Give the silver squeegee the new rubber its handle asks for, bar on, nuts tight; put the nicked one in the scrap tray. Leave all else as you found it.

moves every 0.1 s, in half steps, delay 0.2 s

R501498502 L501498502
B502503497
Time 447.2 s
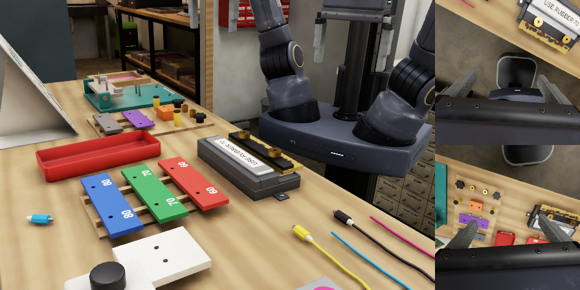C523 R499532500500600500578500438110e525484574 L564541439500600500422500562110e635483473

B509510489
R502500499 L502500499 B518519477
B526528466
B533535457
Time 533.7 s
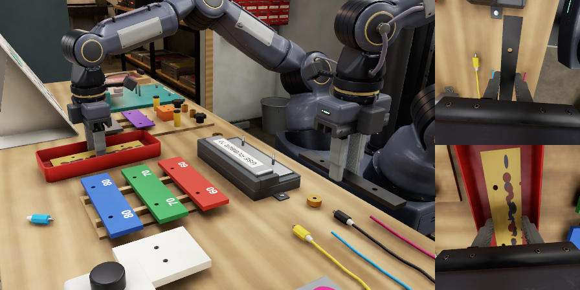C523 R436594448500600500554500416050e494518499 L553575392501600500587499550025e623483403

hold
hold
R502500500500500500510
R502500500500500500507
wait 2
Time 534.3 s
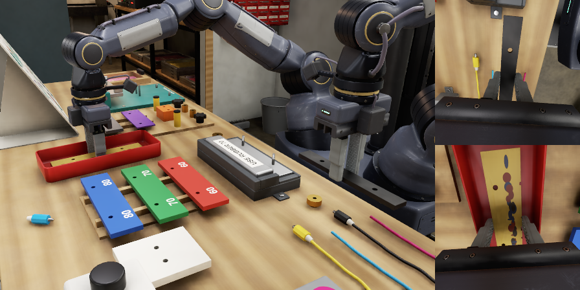C523 R436595448500600500554500416050e493518499 L553575392501600500587499550025e623483403

R501488502
R501472502
R502456500
R502444500
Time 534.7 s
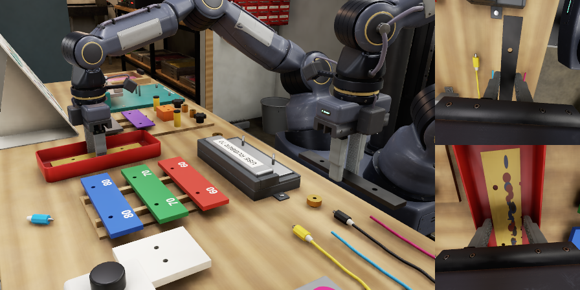C523 R436594448500600500554500416057e493518499 L553575392501600500587499550025e623483403

R513444489500486500500
R534450465500462500500
R559468439500436500500e511494480
R577486416500414500500
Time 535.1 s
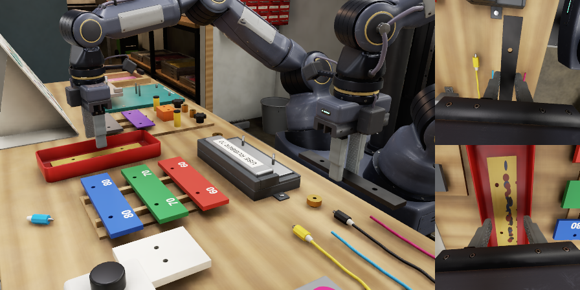C523 R438583446500600500560500420057e496515498 L553575392501600500587499550025e623483403

R588502407500402500500
R590504403500398500500
R589504407500400500500
R589504407500398500500
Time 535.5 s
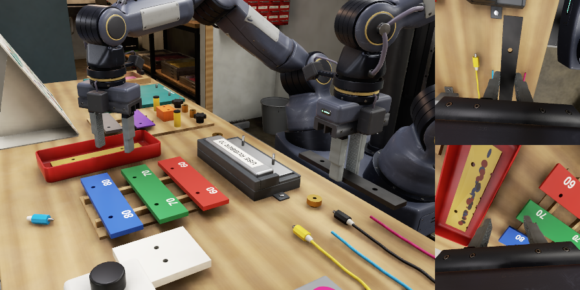C523 R454581428500600500596500471057e498514492 L553575392501600500587499550025e623483403

R573504422500414500500
R559502437498432500500
R538502462498456500500
R518500484
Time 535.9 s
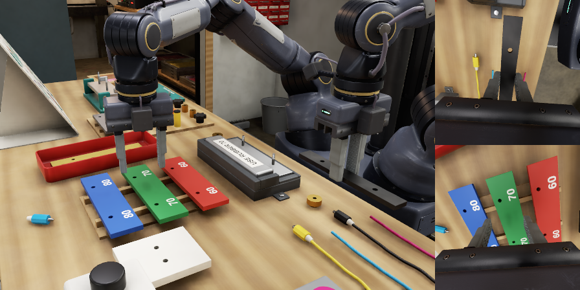C523 R470582409500600501593500538057e502517481 L553575392501600500587500550025e623483403

R502498499500496500500
hold
hold
R501508504500502500509
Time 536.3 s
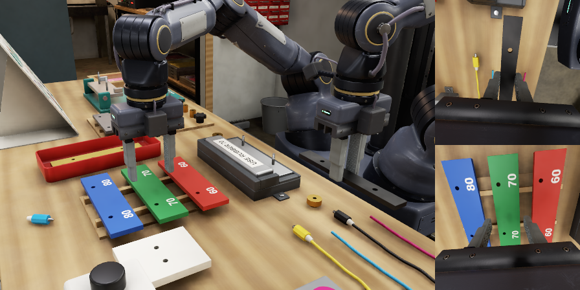C523 R473582405500600500586500550057e503518478 L553575392501600500587499550025e623483403

R501518504
R501524502500500500500
R501522502
R501524502
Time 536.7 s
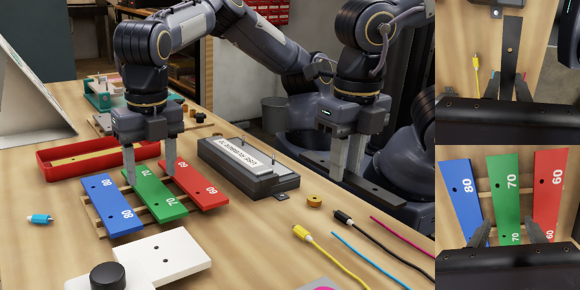C523 R473584406500600501587500550061e503518478 L553575392501600500587499550025e623483403

R500526502
R500520502
R501514502
R501506502
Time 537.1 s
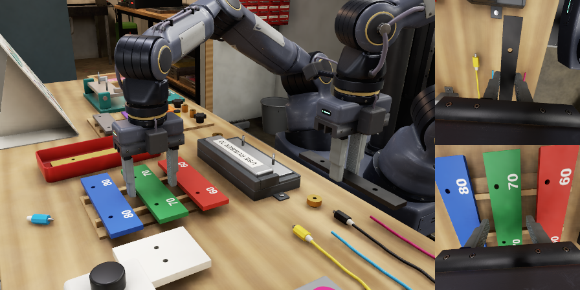C523 R473590406500600501587500550066e502520477 L553575392501600500587499550025e623483403

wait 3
R501498502500500500460
R501498502500500500460
R501498502500500500460
hold
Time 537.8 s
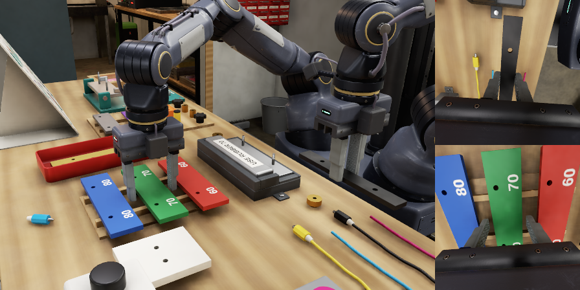C523 R473592406500600501587500550066e501520477 L553575392501600500587499550025e623483403

R502498500498500500460
R502498500498500500490
R501488502500500500490
R501470502500500500490
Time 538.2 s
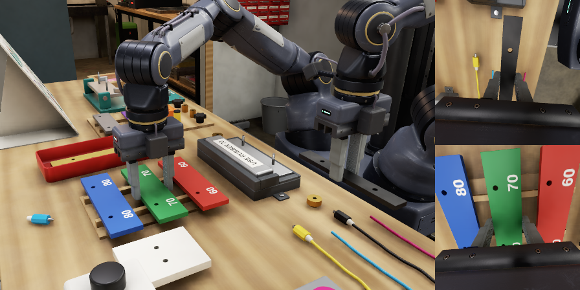C523 R473592406500600501587499550050e501520478 L553575392501600500587499550025e623483403

R503448503
R510434509e508480510
R531440522e507466531
R562460547
